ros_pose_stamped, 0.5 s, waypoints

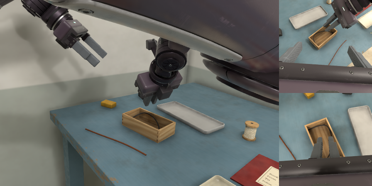R 585 184 103, 24 58 -78, 97 -19 16, 14. L 469 282 221, 59 -46 -67, -62 -79 0, 110. Camera 170 -306 345, 57 75 -33, 80 -59 5
right_pose: {position: {x: 0.5846, y: 0.1838, z: 0.1026}, orientation: {x: -0.711, y: -0.621, z: -0.296, w: 0.148}}
right_gripper: {position: 0.0137}
left_pose: {position: {x: 0.4693, y: 0.2823, z: 0.2212}, orientation: {x: 0.863, y: -0.296, z: 0.386, w: 0.134}}
left_gripper: {position: 0.1100}

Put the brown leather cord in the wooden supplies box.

right_pose: {position: {x: 0.5173, y: 0.1722, z: 0.1044}, orientation: {x: -0.611, y: -0.731, z: -0.218, w: 0.209}}
right_gripper: {position: 0.0237}
left_pose: {position: {x: 0.4693, y: 0.2823, z: 0.2212}, orientation: {x: 0.863, y: -0.297, z: 0.386, w: 0.133}}
